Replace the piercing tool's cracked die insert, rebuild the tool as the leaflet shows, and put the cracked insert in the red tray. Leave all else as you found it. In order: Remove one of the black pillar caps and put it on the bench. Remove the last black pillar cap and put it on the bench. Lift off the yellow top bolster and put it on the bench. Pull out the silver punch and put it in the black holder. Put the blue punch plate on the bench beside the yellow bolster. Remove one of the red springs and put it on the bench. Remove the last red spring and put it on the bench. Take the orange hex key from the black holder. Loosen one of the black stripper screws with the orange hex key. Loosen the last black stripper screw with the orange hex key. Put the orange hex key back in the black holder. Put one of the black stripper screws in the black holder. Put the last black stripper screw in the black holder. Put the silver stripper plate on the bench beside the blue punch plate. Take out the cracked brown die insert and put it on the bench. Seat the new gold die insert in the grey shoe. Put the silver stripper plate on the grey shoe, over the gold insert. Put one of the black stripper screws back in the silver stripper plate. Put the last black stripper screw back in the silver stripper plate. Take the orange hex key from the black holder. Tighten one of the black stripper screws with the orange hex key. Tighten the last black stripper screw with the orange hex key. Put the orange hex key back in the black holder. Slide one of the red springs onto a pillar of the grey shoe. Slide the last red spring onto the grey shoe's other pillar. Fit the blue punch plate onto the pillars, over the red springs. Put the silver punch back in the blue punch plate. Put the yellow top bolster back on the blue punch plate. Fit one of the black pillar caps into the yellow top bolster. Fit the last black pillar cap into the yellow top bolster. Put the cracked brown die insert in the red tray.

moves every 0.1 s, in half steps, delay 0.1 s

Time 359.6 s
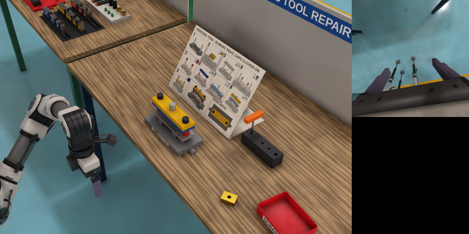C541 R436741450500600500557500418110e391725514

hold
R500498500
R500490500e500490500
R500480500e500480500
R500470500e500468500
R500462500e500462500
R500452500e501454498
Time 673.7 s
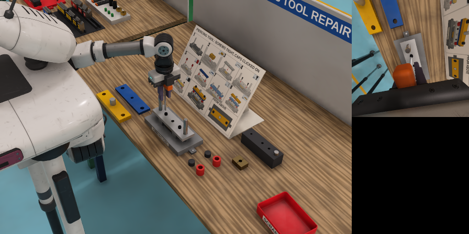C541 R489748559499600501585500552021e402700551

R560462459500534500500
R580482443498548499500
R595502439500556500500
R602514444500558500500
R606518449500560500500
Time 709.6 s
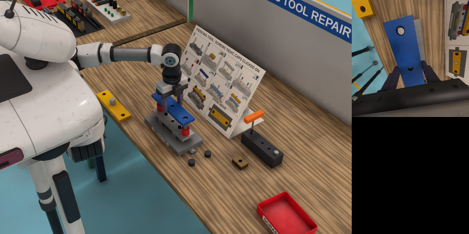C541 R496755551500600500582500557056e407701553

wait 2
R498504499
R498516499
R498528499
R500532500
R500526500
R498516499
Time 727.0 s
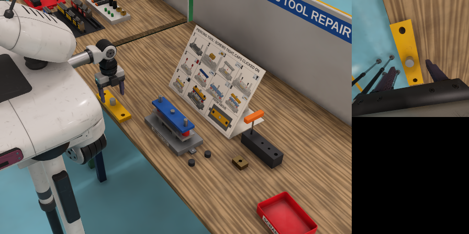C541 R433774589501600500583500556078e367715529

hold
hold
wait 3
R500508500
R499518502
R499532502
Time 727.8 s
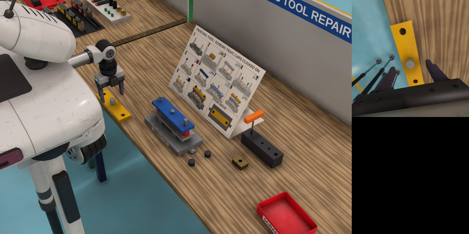C541 R433775590501600500583500556078e367716529

R499542502
R500548500
R500544500
R500532500
R500520500
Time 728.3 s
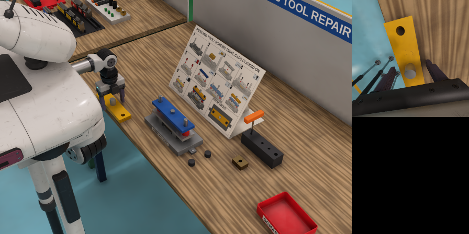C541 R433785590501600500583500556078e367720529

R500510500
hold
hold
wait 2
R500500500502500501460
R500500500502500501460
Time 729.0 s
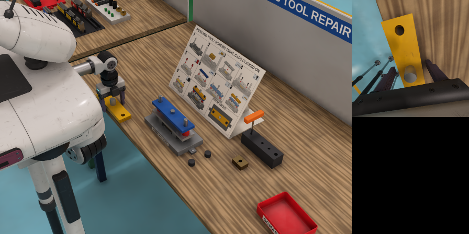C541 R433787590501600500583500556078e367722529

R500500500500500500460
hold
hold
R500500500500500500460
R500500500500498500490
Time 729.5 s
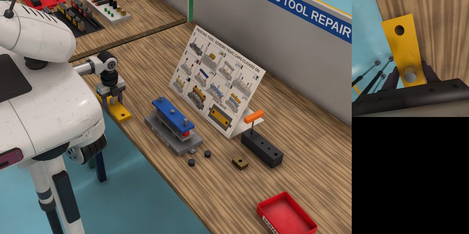C541 R433787590500600500583500556056e367722529

R500500500500498500490
R500496500500500500490
R500488500
R500474500
R500456500
R499446502
R500444500
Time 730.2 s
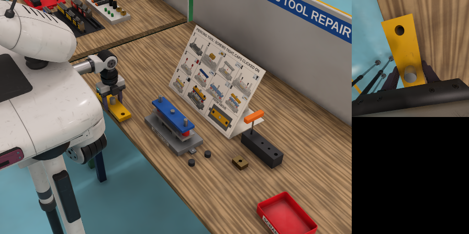C541 R433784590500600500583500556056e367720529

R500460500
R500476500
hold
hold
hold
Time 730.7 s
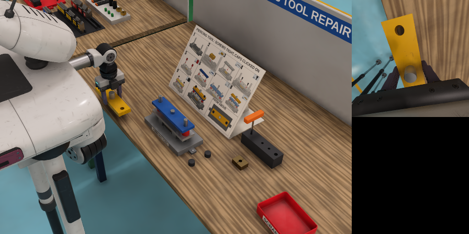C541 R433778590500600500583500556056e367717529

hold
hold
hold
R499488497
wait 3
R506484495
R518476488
R536464476
R553454466
R567444456
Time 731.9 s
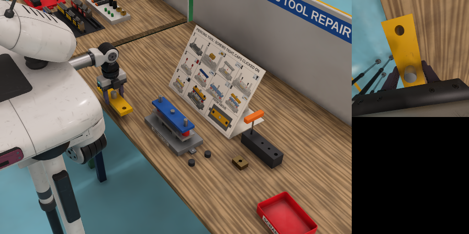C541 R438775587500600500582500557056e368714531

R577436451e526482525
R581434449e533480530
R582436447e539470532
R582436447e543462532
R582436447e548464533
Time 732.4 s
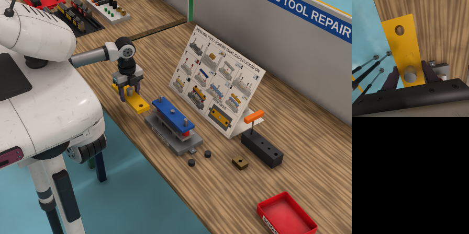C541 R456763576500600500582500557056e375710537

R582434447e557460534
R581436449e562458533
R582438447e563460531
R583442446e569464530
R586454445e573466528
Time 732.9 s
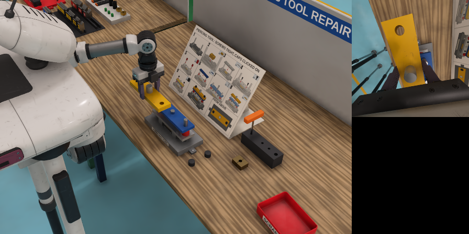C541 R479748561500600500582500557056e393699547

R582468447e577472526
R567494459e561486520
R548514470e543500515
R523524484e525510510
R507518493e507508505
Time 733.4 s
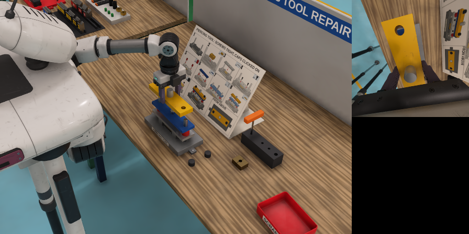C541 R496747551500600500582500557056e407697552

R501506498e502502501
R498496499
hold
hold
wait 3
R498498499
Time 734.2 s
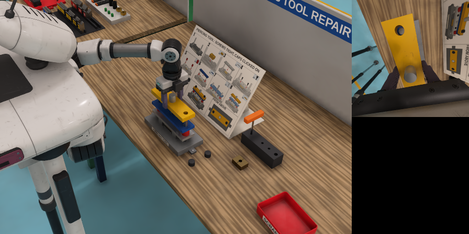C541 R496750551500600500583500556056e407698552

R497508501
R497514501
R500510500
R500502500
hold
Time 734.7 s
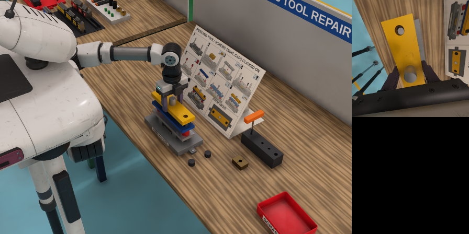C541 R496755551500600500583500556056e407700553

hold
hold
R498496499
R498504499
R498512499
R498514499502500501500
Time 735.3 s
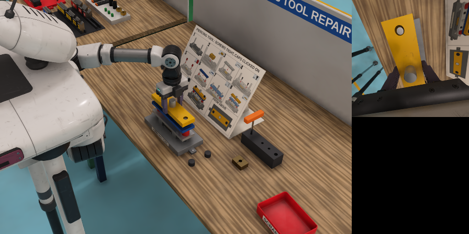C541 R496757551500600500583500556056e406701553

R498512499
R500504500
R500496500
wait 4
R498490499
hold
hold
hold
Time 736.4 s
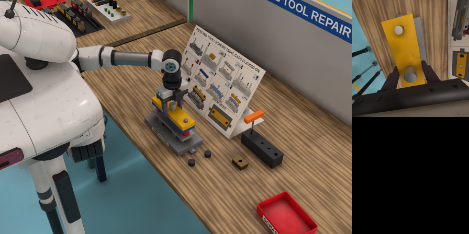C541 R496761551500600500583500556056e407703553

R500498500500500500514
hold
hold
hold
R498502499
hold
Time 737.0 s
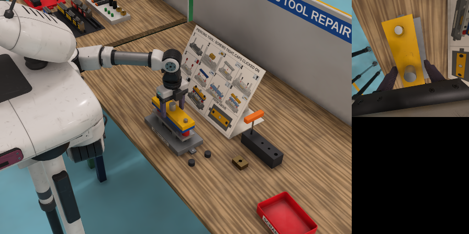C541 R496761551500600500583500556070e407703553

R498498499
R500488500
R500474500
R500454500
R501438498
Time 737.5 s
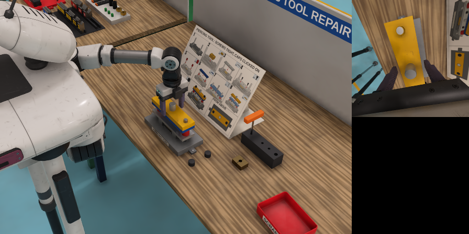C541 R496756551500600500583500556070e407701553

R503432492
R508440478
R516462455
R526488433
R535514417
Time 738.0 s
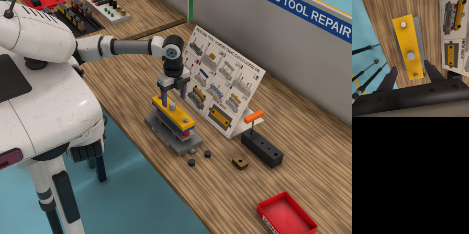C541 R499744543500600501582500557070e411694552

R537532407
R538544405
R536552408
R533560416
R529570426
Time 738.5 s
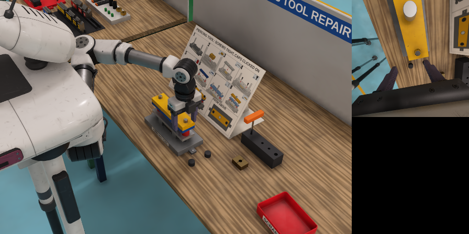C541 R509755520500600501583500557070e427694555

R527582436
R520588450
R513586467
R507574483
R503552492
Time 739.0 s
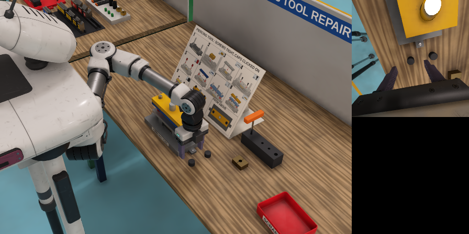C541 R513776508500600500583500556070e439703556

R501530498
R500512500
hold
R500500500
hold
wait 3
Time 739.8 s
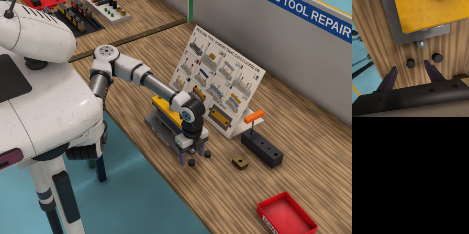C541 R513780508500600500583500556070e440705557

R502512501
R502526501
R502532501
R500528500
R500516500
hold
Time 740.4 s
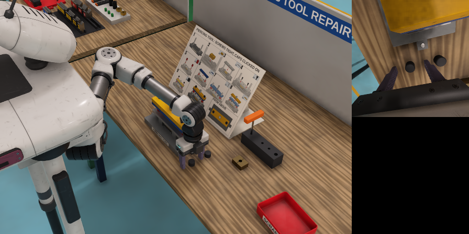C541 R513786508500600500583500556070e441708557

hold
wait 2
R500500500501500498460
R500500500501500498460
R498500499500500500460
R500500500499500502460
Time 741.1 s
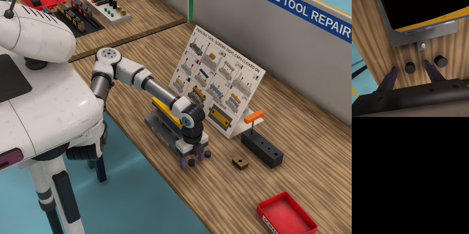C541 R514786508501600501583499556056e441708557

R500500500500500500460
R500500500500500500466
hold
hold
hold
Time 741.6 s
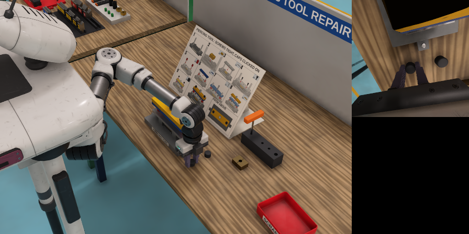C541 R513786508500600500583500556024e441708557

hold
R500492500
R500480500
R501456503e491482499
R499430504e484472499
R496406512
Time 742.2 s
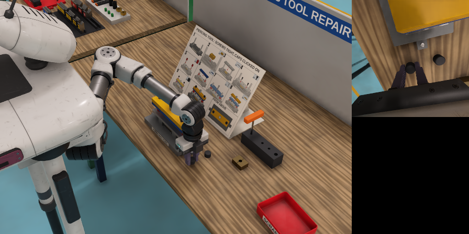C541 R514780508500600500583499556024e439704557

R495394525
R490396546
R485406567
R482422582
R481438584
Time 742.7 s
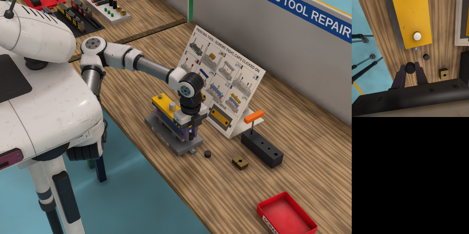C541 R511755519500600500583499556024e427694555

R485454572
R489470551500500500500
R495484528
R497494512
hold
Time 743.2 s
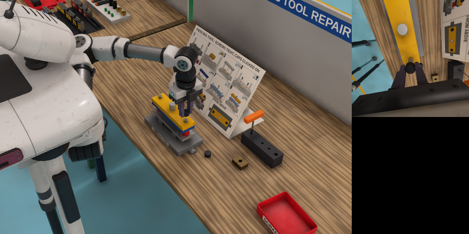C541 R508747533500600500583500556024e421692554

hold
hold
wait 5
R502502501
hold
hold
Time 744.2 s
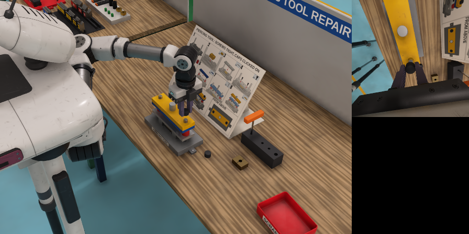C541 R508747533500600500583500556024e421692554

hold
R500508500
R500518500
R502528501
R502532501
R502530501
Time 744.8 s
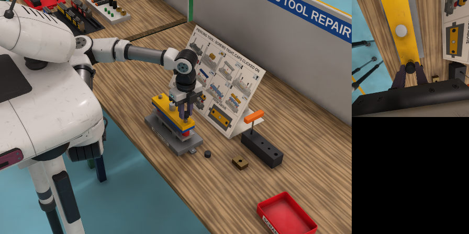C541 R508751533500600500583500556024e421694554

R500524500
R500520500
R500520500
R500518500
R502516501
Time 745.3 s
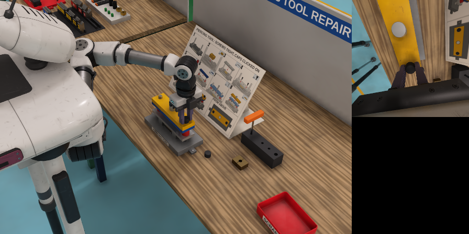C541 R508756533500600500583499556024e421697555

R502516501
hold
R502510501
R502502501
R502498501
R502494501
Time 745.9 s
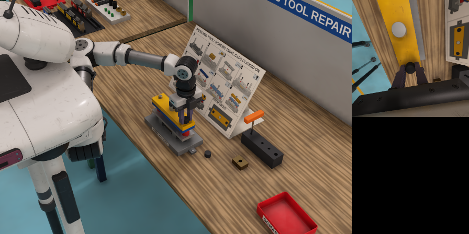C541 R508756533500600500583500556024e421697555

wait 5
R500500500
hold
hold
hold
R500500500500500500522
hold
hold
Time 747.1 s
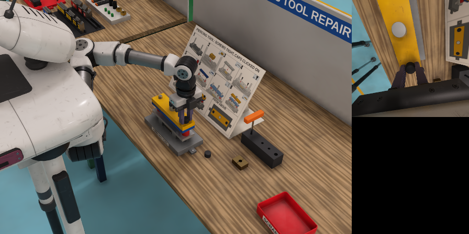C541 R508756533500600500583500556024e421697555

hold
hold
hold
R500494500
R500482500
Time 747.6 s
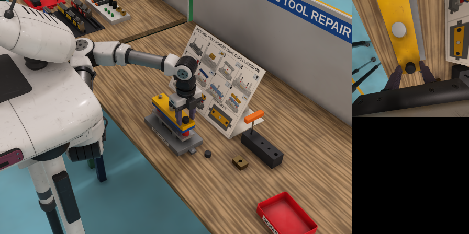C541 R508756533500600500583500556046e421697555

R503466499
R504450498
R508446496
R512462489
R522492481
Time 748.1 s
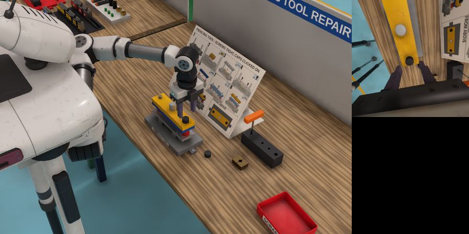C541 R509746533500600500583499556046e422692554

R533528477
R541558472
R543580469
R543590469
R543594469
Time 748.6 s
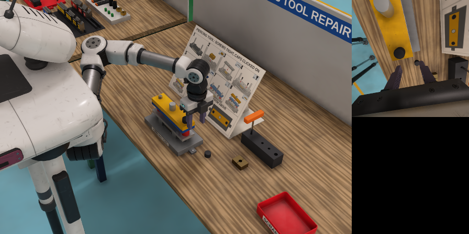C541 R518758526500600500583500556046e432695555

R542592471
R538582473
R530566477
R520546485
R511526491
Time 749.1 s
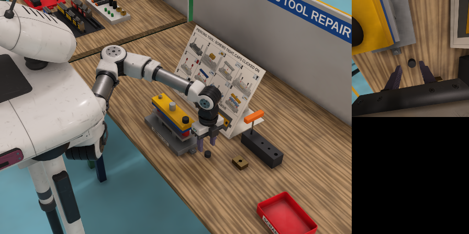C541 R528779519500600500583500556046e448706556

R504510498
R503502499
hold
R500500500
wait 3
R500506500
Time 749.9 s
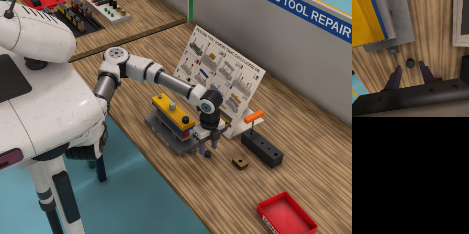C541 R529780519500600500583500556046e448707556

R500514500
R500524500
R501528503
R501524503
R500516500
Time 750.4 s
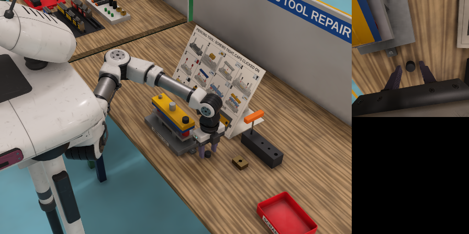C541 R529786519500600500583500556046e449709556

hold
R500504500
hold
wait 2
R500500500500498500460
R500500500500498500460
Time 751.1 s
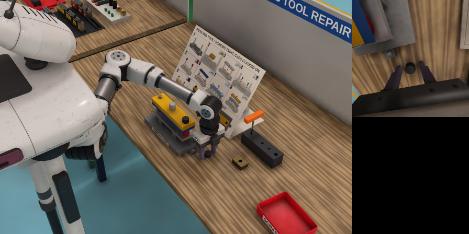C541 R529787519500600500583500556046e449710556

R500500500500500500460
hold
R500500500500500500465
hold
R500492500
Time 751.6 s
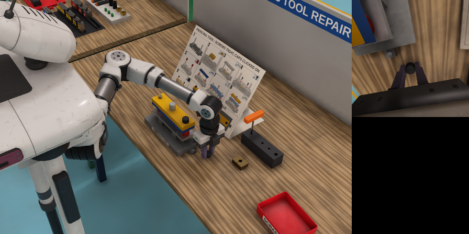C541 R529787519500600500582500557024e449710556

R500482500
R500460500
R500434500
R497410501
R491396506
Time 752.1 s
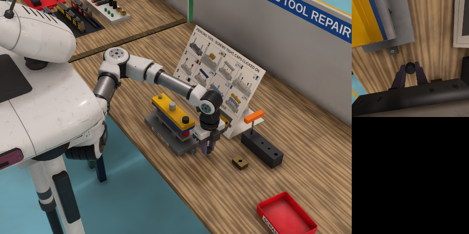C541 R529779519500600500582500557024e448706556

R482392519e466452496
R469398535e451460498
R453412550
R441430564
R431452576
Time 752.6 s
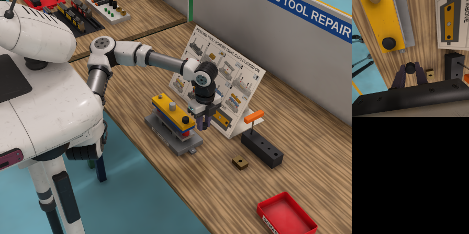C541 R521752527501600500582499557024e433693555

R426472583
R424486586
R424494586
R423500588
R423502588
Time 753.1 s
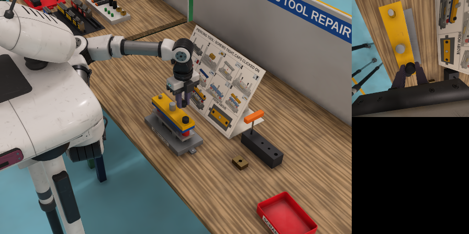C541 R502746548501600500582500557024e411695552

R426502583
R432502574
R445502559
R463500540
R481500521
